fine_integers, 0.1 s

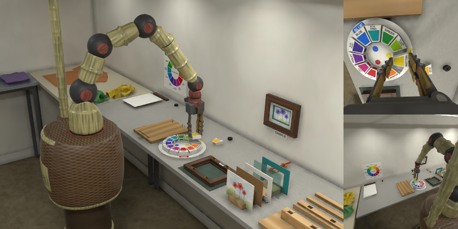R 613 -27 892, 1 0 -100, 99 13 1, 47. Base. Camera -385 -1808 1846, 40 83 -38, 90 -44 0
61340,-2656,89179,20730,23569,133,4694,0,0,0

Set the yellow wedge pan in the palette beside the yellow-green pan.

61297,-2318,88921,20834,23481,117,4108,17,-8,5
